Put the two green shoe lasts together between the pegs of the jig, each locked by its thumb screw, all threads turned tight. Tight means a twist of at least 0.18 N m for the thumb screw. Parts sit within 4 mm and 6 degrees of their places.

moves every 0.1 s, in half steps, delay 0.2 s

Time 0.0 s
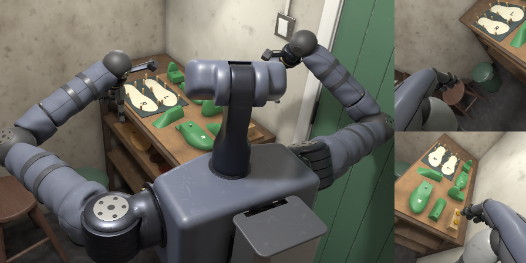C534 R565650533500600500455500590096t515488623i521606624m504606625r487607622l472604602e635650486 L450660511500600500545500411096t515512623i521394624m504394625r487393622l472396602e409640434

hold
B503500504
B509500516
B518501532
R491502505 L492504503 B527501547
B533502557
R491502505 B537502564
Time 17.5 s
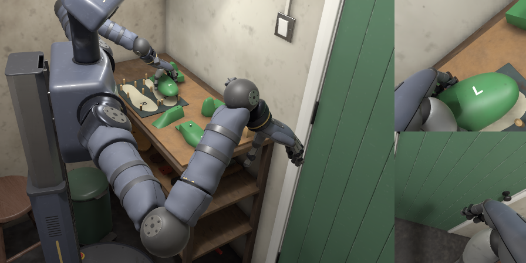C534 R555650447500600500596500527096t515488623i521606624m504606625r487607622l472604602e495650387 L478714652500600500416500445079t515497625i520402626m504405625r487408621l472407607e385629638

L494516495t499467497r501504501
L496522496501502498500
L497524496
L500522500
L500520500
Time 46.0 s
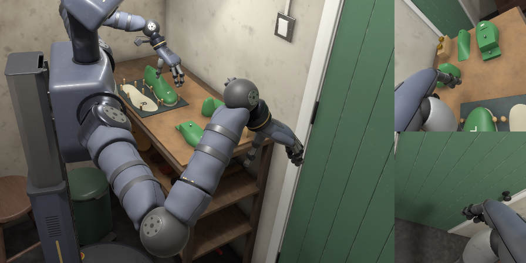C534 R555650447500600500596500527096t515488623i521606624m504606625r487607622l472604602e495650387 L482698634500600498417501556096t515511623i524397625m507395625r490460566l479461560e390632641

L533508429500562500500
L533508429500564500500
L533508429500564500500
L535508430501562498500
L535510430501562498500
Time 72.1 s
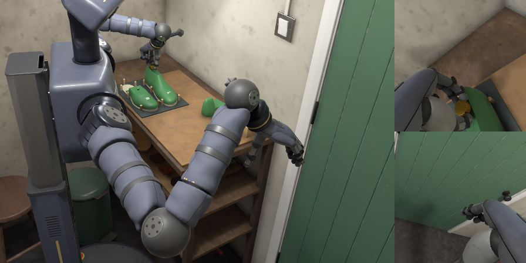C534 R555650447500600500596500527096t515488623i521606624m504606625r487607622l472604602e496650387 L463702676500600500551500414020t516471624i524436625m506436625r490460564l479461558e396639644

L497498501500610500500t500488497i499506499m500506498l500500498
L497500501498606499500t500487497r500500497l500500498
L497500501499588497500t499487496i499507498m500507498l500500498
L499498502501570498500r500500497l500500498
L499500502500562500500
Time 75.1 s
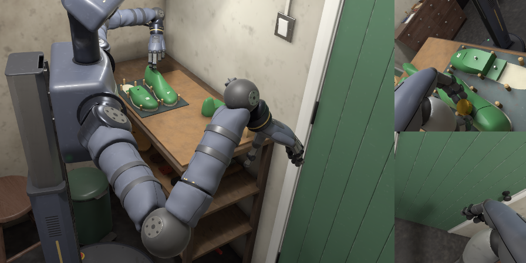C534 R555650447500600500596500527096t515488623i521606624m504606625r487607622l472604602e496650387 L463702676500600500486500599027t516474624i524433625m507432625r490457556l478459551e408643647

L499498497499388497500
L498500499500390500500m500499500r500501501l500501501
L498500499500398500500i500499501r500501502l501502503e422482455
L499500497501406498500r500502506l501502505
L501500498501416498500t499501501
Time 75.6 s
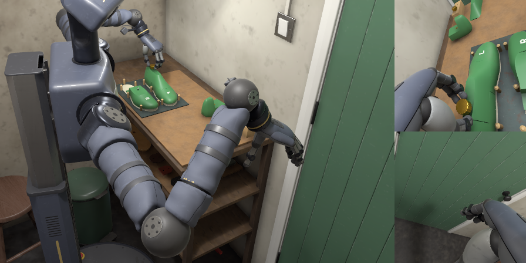C534 R555650447500600500596500527096t515488623i521606624m504606625r487607622l472604602e496650387 L462702676499600500407499537027t516474624i524433625m507432625r490457556l478459551e383640638

L501498498501430498500i500499500r500501503l500501503
L501500498500438500500r500500502e489460486
Re498494499 L500500500500440500500r500500502l500500502
L501500498500442500500e502476496
L501500498500442500500r500500502e502498501
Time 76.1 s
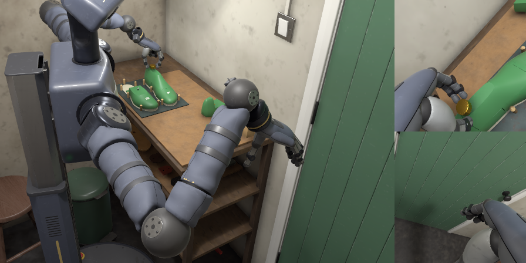C534 R555650447500600500596500527096t515488623i521606624m504606625r487607622l472604602e496651387 L462702676499600500407499463029t515475625i524431625m507431625r490459562l479461556e373630631

L502500501501440498500r500500502l500500502
L501500503501438498500
L501500503500426500500r500500502
L502500501500410500500
L502500501500400500500
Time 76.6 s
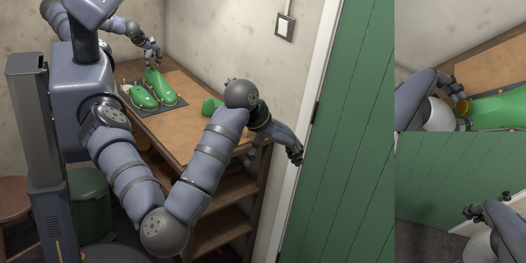C534 R555650447500600500596500527096t515488623i521606624m504606625r487607622l472604602e495650387 L462702675500600500441500419030t515475625i524431625m507431625r490459565l478461559e375628631

L502500501500392500500
L500500500499404502500
L501502498499426502500
L499502497499454502500
L499500497499482502500
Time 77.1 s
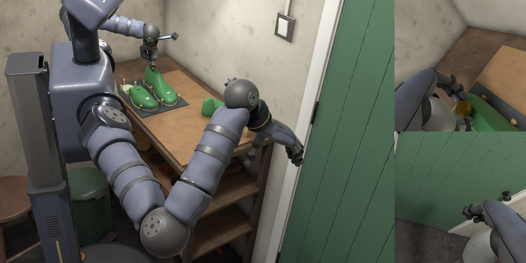C534 R555650447500600500596500527096t515488623i521606624m504606625r487607622l472604602e495650387 L462701676501600500520500402030t515475625i524431625m507431625r490459566l478461559e390636642

hold
hold
Lt500498500i500501500m500501500
L500500500500502500500t500494500i500505500m500505500
L500500500500504500500t500494500
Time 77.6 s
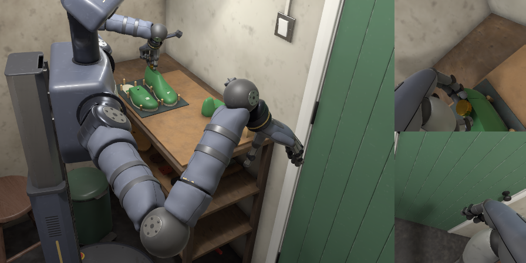C534 R555650447500600500596500527096t515488623i521606624m504606625r487607622l472604602e495650387 L462701675500600500547500412030t515475625i524431625m507431625r490459566l478461559e395638644

L500500500500504500500t500494500i500505500m500505500
Lt500500499i500505500m500501500
Lt500498499i500501500m500501499
L500502500500504500500t501491498i499503499m500504498r500500499
L500502500500520500500t501485496i499505498m499507497r500500497l501499498
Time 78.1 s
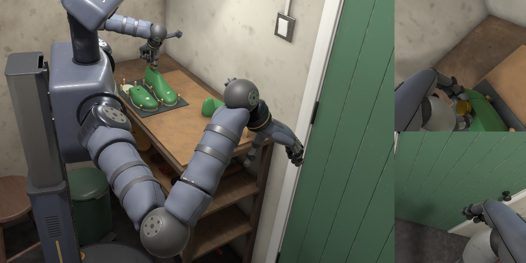C534 R555650447500600500596500527096t515488623i521606624m504606625r487607622l472604602e495650387 L462701675500600500545500411021t515471625i524436626m507435626r490459566l478461559e395638644

L498500499500540500500t501481494i499507497m499508497e467488486
L497500501500568500500t501483495r500500497l501499497
L499500502498592499500i499508498r500500497e426474461
L497500501498600499500l500500498
L497500501501600498500r500500497l500500498
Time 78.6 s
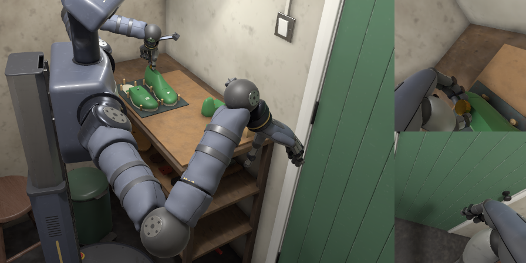C534 R555650447500600500596500527096t515488623i521606624m504606625r487607622l472604602e495650387 L462702675500600500515500401018t515469624i524437625m506436625r490459563l479460557e388635640

L499500502501586498500e460464467
L500500500500572500500t500484495r499500497l500499498e487452480
L500502500500566500500
L499500502498560499500r500499497l500499498e507466495
L499500502501554498500
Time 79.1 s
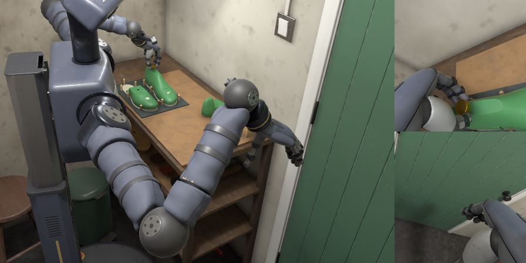C534 R555650447500600500596500527096t515488623i521606624m504606625r487607622l472604602e495650387 L462702675499600500435499424018t516469624i524437625m506436625r490459559l479460554e375625631

L499500502501552498500r500499498l500499498
L499500502500554500500
L501500503500562500500
L501500503500570500500t500484495r500498499
L502500501500576500500
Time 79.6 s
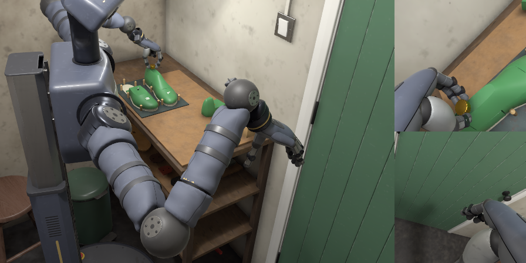C534 R555650447500600500596500527096t515488623i521606624m504606625r487607622l472604602e495650387 L462702675500600500408500462018t515469624i524437625m506436625r490458557l478458552e375626631

L502500501500588500500
L502500501500600500500
L502500501500604500500
L503500499499604502500
L503500499499604502500
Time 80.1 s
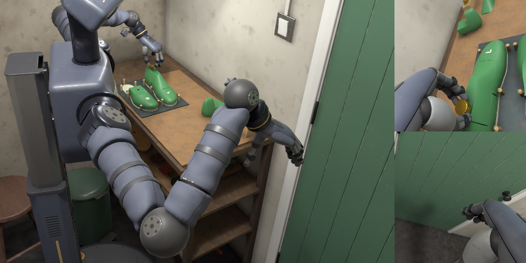C534 R555650447500600500596500527096t515488623i521606624m504606625r487607622l472604602e495650387 L462702676500600500410500543018t515469624i524437625m506436625r490457556l478458551e384638639

L501502498499598502500
L501500498501578503500
L501500498501554503500t499489497i499506498m500505498
L501500498501530503500t500497499i500502499m500502499
Lt500501500i500499500m500499500
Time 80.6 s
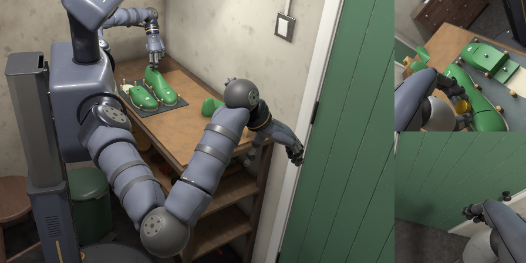C534 R555650447500600500596500527096t515488623i521606624m504606625r487607622l472604602e495650387 L462702676501600500477500597018t515469624i524437625m506436625r490457556l478458551e406643647

L501498498499498502500t500502500i500498500m500498500
L500498500499488502500t500503500i500496500m500496500
L500500500500480500500t500503500i500496500m500496500
L498500499500468500500t500503500m500498500
L497500501502438501500i499498500m500499500r500502504l501502502
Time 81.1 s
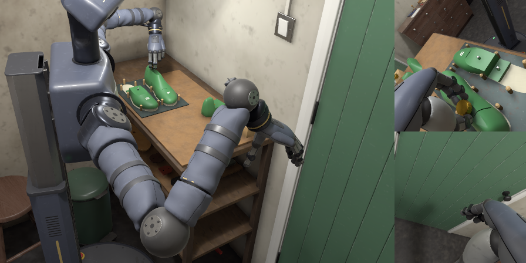C534 R555650447500600500596500527096t515488623i521606624m504606625r487607622l472604602e495650387 L462702676500600500487500599023t516472625i525435625m506434625r490457556l478458551e408644647

L498500499502410501500l500501503
L496498498500398500500t499501500r500502507l501502506e408484470
L496498498498394499500r500500504
L498500499499394497500r500500504l500500503
L500500500501398498500m501500500l500500502
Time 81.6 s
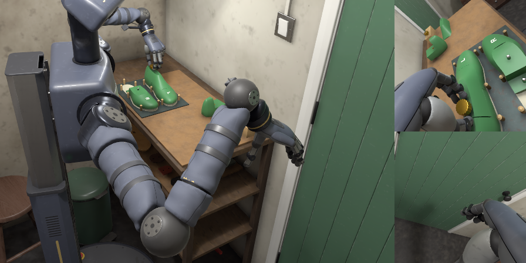C534 R555650447500600500596500527096t515488623i521606624m504606625r487607622l472604602e495650387 L462702676499600501428499570029t516475625i524431625m506431625r490459560l478460554e392640643

L501498498500408500500r500500502l500500502
L499498497500420500500
L500500500503428499500r500501502
L500500500501440498500
L501500498500448500500e508452493
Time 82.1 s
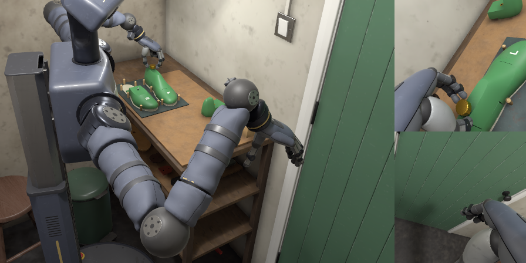C534 R555650447500600500596500527096t515488623i521606624m504606625r487607622l472604602e496650387 L462702676499600499400499493030t515476625i524431625m506431625r490459564l478460559e376631633

L503500499500450500500
L503500499498448499500e507480499
L501500498498444499500
L500500500501442498500
L499500502502440501500
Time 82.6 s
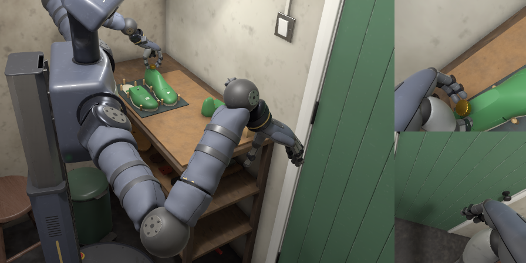C534 R555650447500600500596500527096t515488623i521606624m504606625r487607622l472604602e495650387 L462702675499600499421499438030t515476625i524431625m507431625r490460566l478460559e377619631

L501498503500426500500
L502500501500408500500e532546534
L502500501500398500500
L502500501500396500500
L502502501499408502500
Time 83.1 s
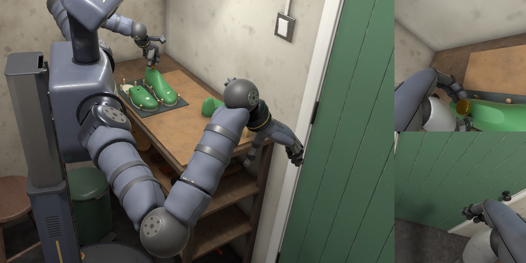C534 R555650447500600500596500527096t515488623i521606624m504606625r487607622l472604602e495650387 L462702675500600500477500403030t515476625i524431625m507431625r490460566l478460559e381626635

L501502498499430502500
L499502497499458502500
L499500497499482502500
hold
hold
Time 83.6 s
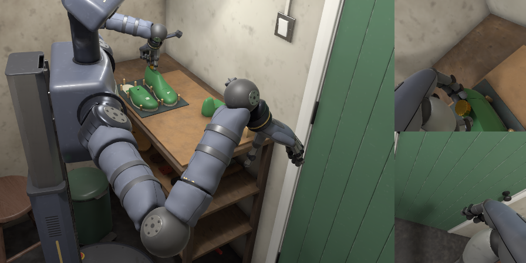C534 R555650447500600500596500527096t515488623i521606624m504606625r487607622l472604602e495650387 L462702675500600500548500412030t515476625i524431625m507431625r490460566l478460559e396636644

L500502500t500499500i500501500
L500502500500504500500t500494500i500505500m500504500
L499500502500506500500
Lt500495500i500505500m500505500
L498500499500502500500t500500499i500505500m500505500
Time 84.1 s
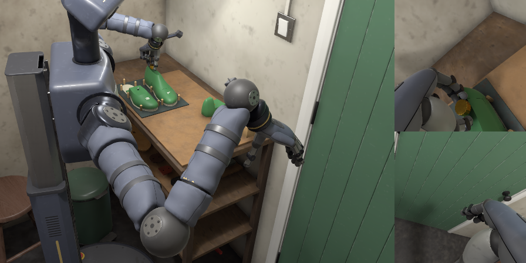C534 R555650447500600500596500527096t515488623i521606624m504606625r487607622l472604602e495650387 L462702675500600500549500413025t515473625i524433625m507433625r490460566l478460559e396637644

Li500503500m499500500
L500500500500504500500t500493498i499502499m499502499
L501500498500520500500t501486497i499504498m500504498r500500497l500500498
L501500498500540500500t501484497i499505498m500506498l501500497
L498500499500568500500t501487497i499507498
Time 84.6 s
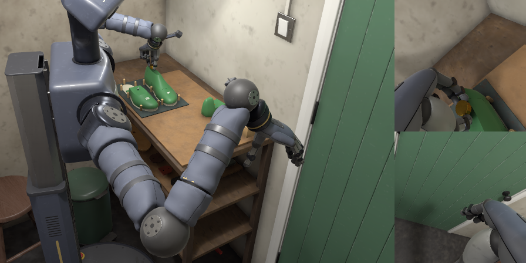C534 R555650447500600500596500527096t515488623i521606624m504606625r487607622l472604602e495650387 L462702676500600500545500410021t515471624i524436625m506435625r490460566l478460559e396636644

L497500501500592500500r500500497l501499498
L499500502500602500500t501486496m500506497l500500498e433452456
L499500502498600499500m500507497r500500497l500500498
L499500502499586497500i499508498r500500497l500500498
L499502502501570498500t500486496l500499498e484464479
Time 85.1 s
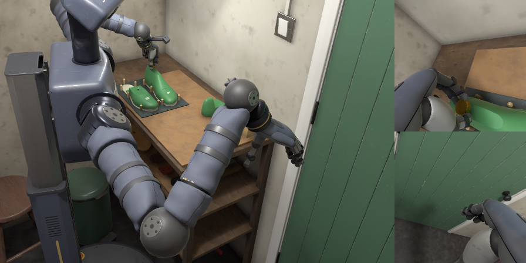C534 R555650447500600500596500527096t515488623i521606624m504606625r487607622l472604602e495650387 L462702675499600500470499405019t516470624i523436625m506436625r491460561l479460555e382626636

L500502500500562500500m500506498r499499497l500499498
L500500500500556500500
L499500502500552500500
L499500502501548498500r500499499l500499498
L499500502501546498500
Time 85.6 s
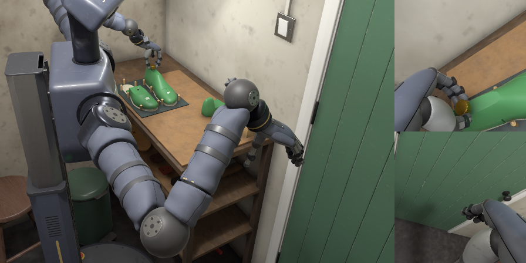C534 R555650447500600500596500527096t515488623i521606624m504606625r487607622l472604602e495650387 L462702675499600500420499441019t516470624i524436625m506436625r490459557l478459552e378617631

L499500502500550500500
L501502503499562502500t499486495r500499499
L502502501500572500500
L500500500500582500500
L500500500500594500500
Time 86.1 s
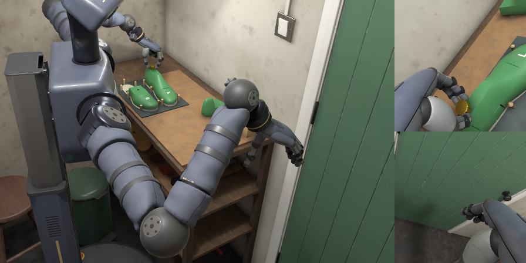C534 R555650447500600500596500527096t515488623i521606624m504606625r487607622l472604602e495650387 L462702676500600500401500488019t516470624i524436625m506436625r490458556l478458551e376627632

L502500501500602500500
L502500501500604500500
L502500501499604502500
L503500499501604503500
L501500498501594503500
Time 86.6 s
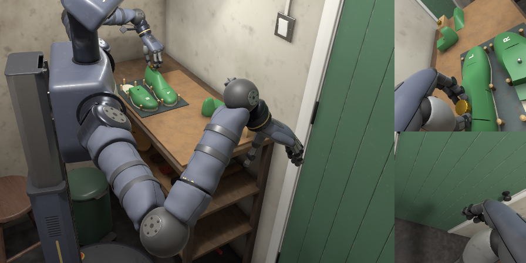C534 R555650447500600500596500527096t515488623i521606624m504606625r487607622l472604602e495650387 L462702676501600500423500564019t515470624i524436625m506436625r490458556l478458550e390639642

L501500498499572502500
L501500498499546502500t499492498i499504499m500504499
L500500500501524503500t500499500i500501500m500501500
L500500500501506503500t500501500i500499500m500499500
L500500500501494503500t500503500i500497500m500497500
